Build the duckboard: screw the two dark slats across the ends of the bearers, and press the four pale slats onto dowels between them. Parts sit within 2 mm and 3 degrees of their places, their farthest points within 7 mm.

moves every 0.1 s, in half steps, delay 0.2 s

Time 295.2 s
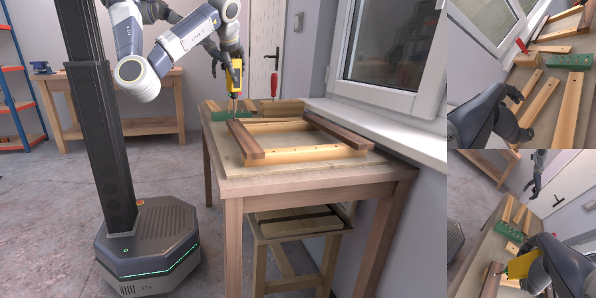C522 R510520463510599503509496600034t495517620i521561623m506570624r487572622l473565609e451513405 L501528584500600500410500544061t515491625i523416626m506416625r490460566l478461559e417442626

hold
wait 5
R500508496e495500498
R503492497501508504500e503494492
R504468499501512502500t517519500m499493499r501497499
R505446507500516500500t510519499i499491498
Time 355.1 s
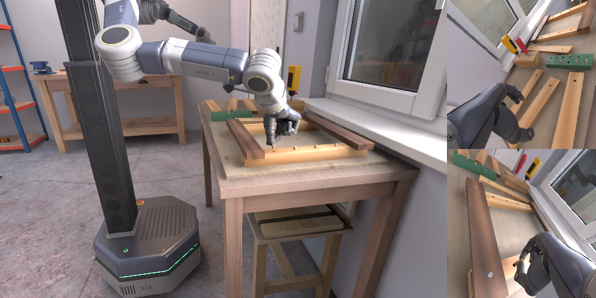C522 R540557402503600505559494581000t518535606i519553608m507545563r490542556l478542551e451497390 L502528584500600500410500544061t515491625i523416626m506416625r490460566l478461559e416441626

R500510500
R498508501
R498508501
hold
hold
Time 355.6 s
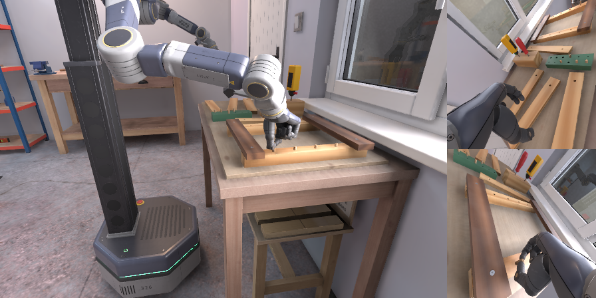C522 R540560401504600505559494581000t517535606i519553608m507545563r490542556l478542551e452498390 L502528584500600500410500544061t515491625i523416626m506416625r490460566l478461559e416441626

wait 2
Rt501504498i501496498
Rt500501500i500499500
Rt500498500i500501500
Rt500497501i500503500
Rt500496500i499504500
Rt500494500i499509499m500499503r500499502l500499501
Rt500497500i499507500m500499506r500497503l501497503
Rt500501500r500499506l500499504
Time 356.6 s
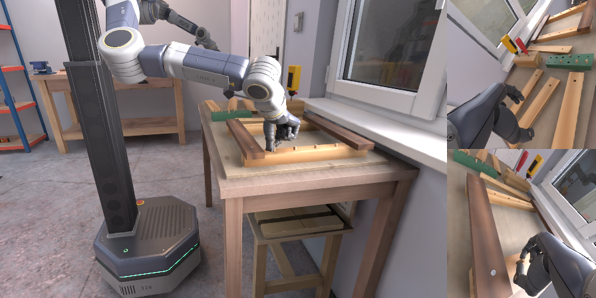C522 R540560402503600505559494581006t517530606i518558608m507545563r490542556l478542551e452498391 L502528584500600500410500544061t515491625i523416626m506416625r490460566l478461559e416441626

R497498499t500502500m499500506r500499504l500499503
R497496497m499500506r500500503l500499506
R497486499r500500502
R498470501m500500502r500500502
R503470507m500500501r500500502
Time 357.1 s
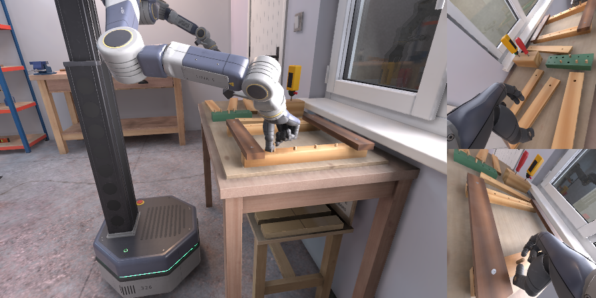C522 R540559401503600505559494581008t517531606i518563608m506544573r490540562l478539558e451498390 L502528584500600500410500544061t515491625i523416626m506416625r490460566l478461559e416441626

R510486520m500500501r500500502
R511502522r500500502
R504514511
R501520502e506502504
R498524501e506502504
